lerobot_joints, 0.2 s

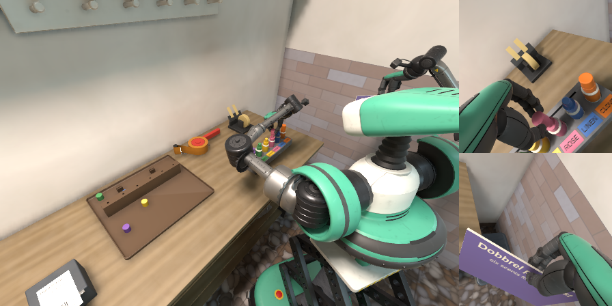R joints 130 87 -73 117 -95 107 -136, 395 -395 342, 0 0 -100, 94 -33 0, 0, tips 16 39 124, 25 51 126, 5 52 125, -10 43 56, -22 42 51. L joints 94 22 -75 94 49 -94 78, 582 13 146, 2 -4 -100, -98 -22 -1, 16, tips 15 -30 124, 24 -62 125, 6 -61 125, -10 -42 56, -22 -42 51. Torso joints 211. Base. Camera -177 538 717, 72 -27 -63, -34 -94 2
{"right_j1.pos": 130.0, "right_j2.pos": 86.9, "right_j3.pos": -72.9, "right_j4.pos": 117.1, "right_j5.pos": -95.2, "right_j6.pos": 106.6, "right_j7.pos": -136.1, "right_grip.pos": 0, "right_thumb_x.pos": 15.6, "right_thumb_y.pos": 38.6, "right_thumb_z.pos": 124.1, "right_index_x.pos": 24.6, "right_index_y.pos": 51.0, "right_index_z.pos": 125.6, "right_middle_x.pos": 5.4, "right_middle_y.pos": 52.2, "right_middle_z.pos": 125.3, "right_ring_x.pos": -10.1, "right_ring_y.pos": 43.1, "right_ring_z.pos": 55.9, "right_little_x.pos": -21.8, "right_little_y.pos": 41.6, "right_little_z.pos": 50.8, "left_j1.pos": 94.2, "left_j2.pos": 22.3, "left_j3.pos": -75.2, "left_j4.pos": 94.1, "left_j5.pos": 48.5, "left_j6.pos": -94.4, "left_j7.pos": 78.4, "left_grip.pos": 17, "left_thumb_x.pos": 15.2, "left_thumb_y.pos": -30.4, "left_thumb_z.pos": 123.6, "left_index_x.pos": 23.5, "left_index_y.pos": -61.9, "left_index_z.pos": 125.4, "left_middle_x.pos": 5.9, "left_middle_y.pos": -61.0, "left_middle_z.pos": 125.3, "left_ring_x.pos": -10.1, "left_ring_y.pos": -42.3, "left_ring_z.pos": 56.0, "left_little_x.pos": -21.9, "left_little_y.pos": -41.7, "left_little_z.pos": 50.6, "t1.pos": 210.5, "forward.pos": 0.0, "left.pos": 0.0, "turn_left.pos": 0.0}

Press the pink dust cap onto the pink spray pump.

{"right_j1.pos": 129.9, "right_j2.pos": 87.0, "right_j3.pos": -72.9, "right_j4.pos": 117.0, "right_j5.pos": -95.2, "right_j6.pos": 106.6, "right_j7.pos": -136.2, "right_grip.pos": 0, "right_thumb_x.pos": 18.6, "right_thumb_y.pos": 59.4, "right_thumb_z.pos": 115.4, "right_index_x.pos": 20.9, "right_index_y.pos": 39.7, "right_index_z.pos": 120.5, "right_middle_x.pos": 5.0, "right_middle_y.pos": 43.9, "right_middle_z.pos": 121.0, "right_ring_x.pos": -10.4, "right_ring_y.pos": 42.5, "right_ring_z.pos": 56.2, "right_little_x.pos": -21.5, "right_little_y.pos": 41.6, "right_little_z.pos": 50.8, "left_j1.pos": 94.0, "left_j2.pos": 22.4, "left_j3.pos": -75.2, "left_j4.pos": 94.2, "left_j5.pos": 48.3, "left_j6.pos": -94.1, "left_j7.pos": 78.6, "left_grip.pos": 1, "left_thumb_x.pos": 16.2, "left_thumb_y.pos": -51.4, "left_thumb_z.pos": 116.6, "left_index_x.pos": 21.6, "left_index_y.pos": -50.4, "left_index_z.pos": 121.4, "left_middle_x.pos": 5.6, "left_middle_y.pos": -50.3, "left_middle_z.pos": 120.8, "left_ring_x.pos": -10.1, "left_ring_y.pos": -43.3, "left_ring_z.pos": 56.0, "left_little_x.pos": -21.5, "left_little_y.pos": -41.7, "left_little_z.pos": 50.5, "t1.pos": 210.6, "forward.pos": 0.0, "left.pos": -0.1, "turn_left.pos": 0.0}
